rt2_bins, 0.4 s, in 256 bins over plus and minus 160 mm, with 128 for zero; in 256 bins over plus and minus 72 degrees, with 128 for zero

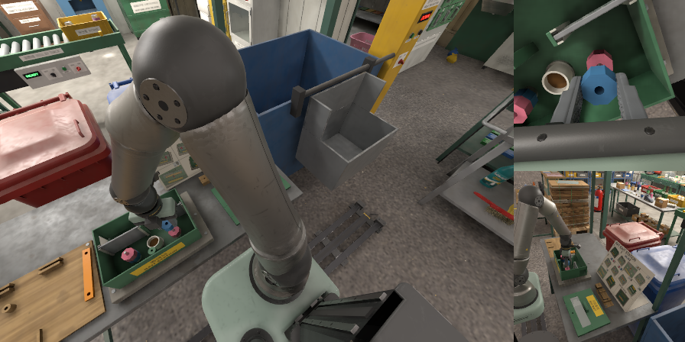R 347 208 123, 1 0 -100, -39 -92 0, 35. Base. Camera -7 107 722, 48 -34 -80, -58 -82 0

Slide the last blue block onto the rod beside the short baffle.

0 128 129 106 128 128 128 182 128 128 128
